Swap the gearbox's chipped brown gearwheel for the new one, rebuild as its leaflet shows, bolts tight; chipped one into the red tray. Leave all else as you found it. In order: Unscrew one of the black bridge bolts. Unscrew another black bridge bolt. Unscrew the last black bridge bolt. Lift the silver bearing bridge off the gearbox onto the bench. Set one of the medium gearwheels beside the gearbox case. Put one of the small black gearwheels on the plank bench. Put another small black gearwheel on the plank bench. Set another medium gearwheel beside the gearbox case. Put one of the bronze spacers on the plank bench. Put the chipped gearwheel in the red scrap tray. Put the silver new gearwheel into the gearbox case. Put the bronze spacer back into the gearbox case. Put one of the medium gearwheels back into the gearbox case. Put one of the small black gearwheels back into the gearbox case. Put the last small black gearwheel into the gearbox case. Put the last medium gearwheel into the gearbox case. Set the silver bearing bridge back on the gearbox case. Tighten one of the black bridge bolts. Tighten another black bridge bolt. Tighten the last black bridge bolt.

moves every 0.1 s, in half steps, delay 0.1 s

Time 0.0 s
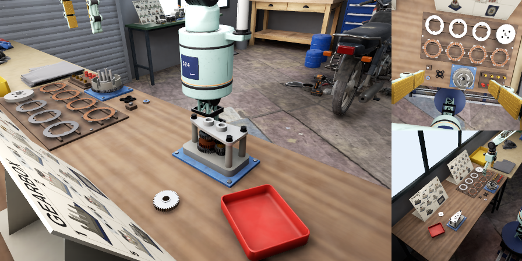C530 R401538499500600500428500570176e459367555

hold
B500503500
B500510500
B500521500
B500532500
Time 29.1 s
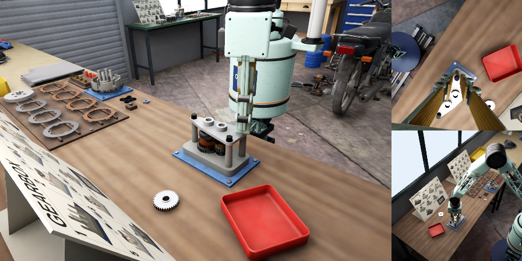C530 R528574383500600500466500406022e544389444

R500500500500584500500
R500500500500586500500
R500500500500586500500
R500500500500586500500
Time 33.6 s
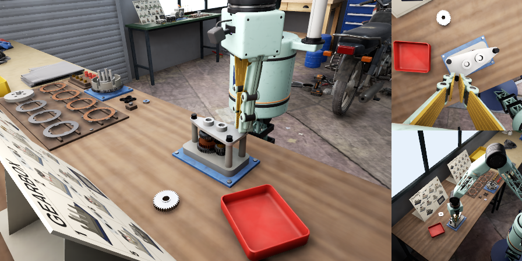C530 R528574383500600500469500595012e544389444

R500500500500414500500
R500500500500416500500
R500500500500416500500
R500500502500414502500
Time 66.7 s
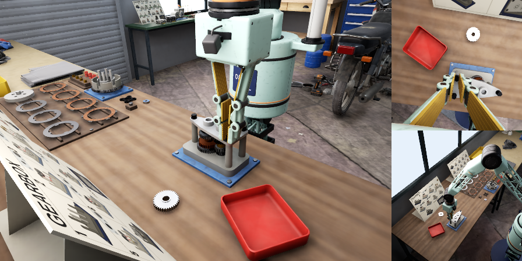C530 R518574373500600500422500562012e539394440

R500500502500416500500
R500500502500414500500
R500500502500414500500
R498500502500414500500
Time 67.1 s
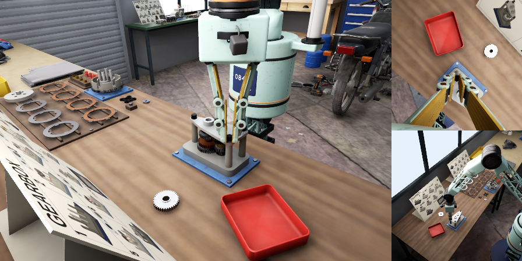C530 R518574373500600500400500506012e539394440

R498500502500414500500
R498500502500414500500
R498500502500414502500
R498500502500414502500
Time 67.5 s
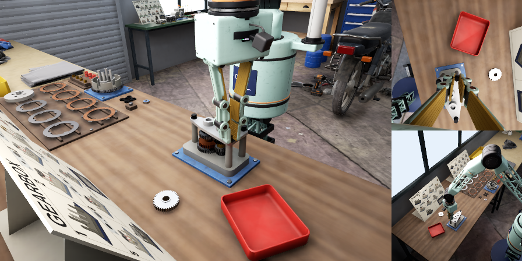C530 R518574373500600500415500447012e538394440

R498500502500414502500
R498500500502416500500
R498500500500416502500
R498500500500414502500
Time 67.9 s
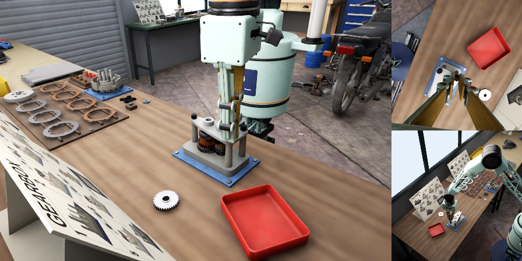C530 R518574373500600500462500407012e538394440

R498500500500414502500
R498500500502414500500
R498500500500414500500
R498500500498416500500
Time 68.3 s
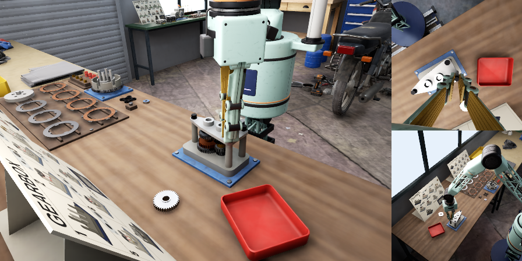C530 R518574373500600500523500403012e539394440

R498500500500416500500
R498500500500414500500
R498500500500424500510
R498500500500456500500
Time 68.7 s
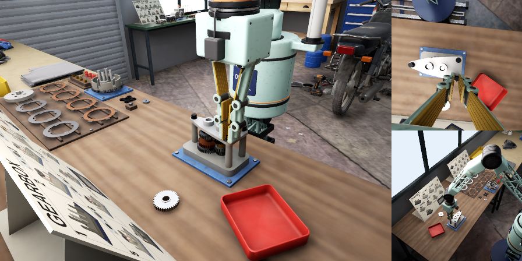C530 R518574373500600500575500434012e539394440

R498500498500486502500
hold
hold
hold
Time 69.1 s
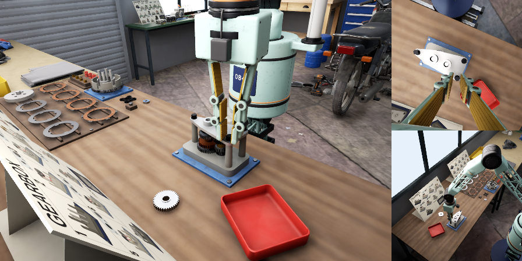C530 R518574373500600500587500450022e539394440

R500500502500510500500
R500500500500540500500
R500500500500570500500
R500500500500584500500
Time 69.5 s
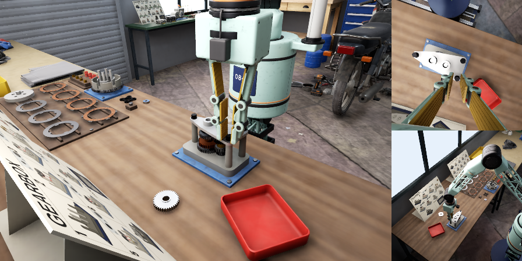C530 R518574373499600500580500441022e539394440

R500500500500586500500
R500500500500586500500
R500500500500586500500
R500500500500586500500
